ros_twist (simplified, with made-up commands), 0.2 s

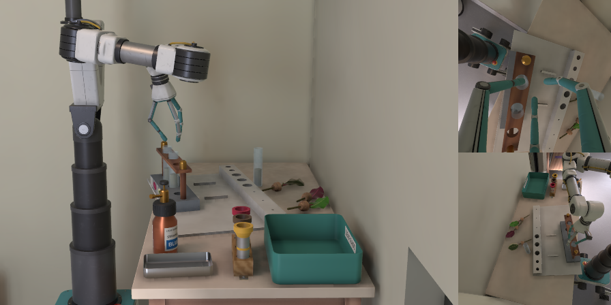R 300 22 201, 20 16 -97, 98 -6 19, 47, tips 0 -31 199, 26 15 199, -26 15 199. Base. Camera 442 -2296 705, 2 97 -24, 100 -2 0

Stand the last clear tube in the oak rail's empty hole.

twist: {linear: {x: 0.208, y: 0.049, z: -0.017}, angular: {x: 0.19, y: -0.10, z: -0.44}}
gripper: {position: 0.050}
thumb: {thumb_x: 0.000, thumb_y: -0.008, thumb_z: 0.005}
index: {index_x: 0.008, index_y: 0.005, index_z: 0.005}
middle: {middle_x: -0.009, middle_y: 0.008, middle_z: 0.005}
cmd_vel: {linear: {x: 0.000, y: 0.000}, angular: {z: 0.00}}
